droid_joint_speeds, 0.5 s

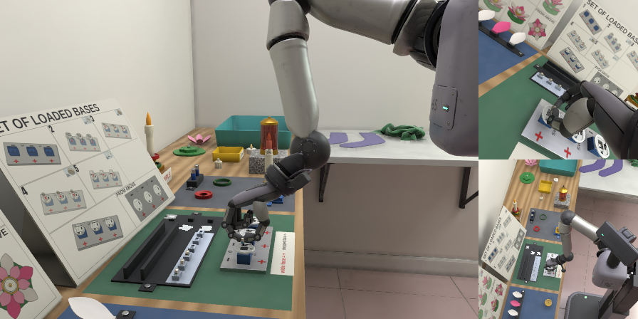R joints 115 17 14 132 0 56 -5, 400 -76 44, 9 28 -96, 99 -10 7, 0, tips 15 30 90, 16 45 92, 5 38 54, -8 36 48. Torso joints 812. Base. Camera 304 532 353, 16 -96 -25, -99 -16 -1

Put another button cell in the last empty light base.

[-0.02, 0.00, 0.00, -0.01, -0.01, 0.01, 0.00, 1.00, 0.000, 0.000, 0.000, 0.000, 0.000, 0.000, 0.000, 0.000, 0.000, 0.000, 0.000, 0.000, 0.000, 0.000, 0.000, 0.000]
